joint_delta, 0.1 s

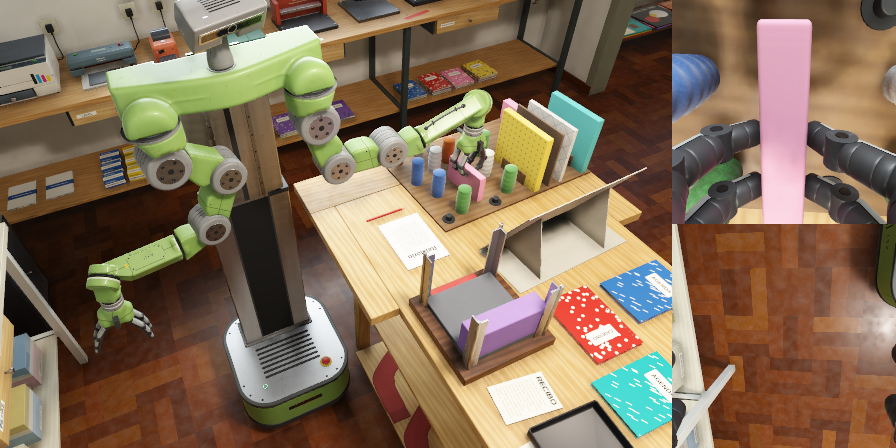R joints 80 -55 69 77 149 101 -22, 128 -472 807, 2 -14 -99, 0 99 -14, 126, tips 18 -74 147, 18 74 147, -18 74 147, -18 -74 147. L joints 89 16 59 33 52 -138 -122, 87 721 971, 0 0 -100, -9 100 0, 21, tips 18 18 146, 18 -19 145, -18 -18 146, -18 18 145. Torso joints 745. Base. Camera 1173 -167 2070, -67 25 -70, 40 92 -6

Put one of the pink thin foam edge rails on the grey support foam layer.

R500501500499500500500500t500500500i500500500m500500500r500500500 L494498571465552453552484t500494498i500509497m500509497r500491497 B500500500
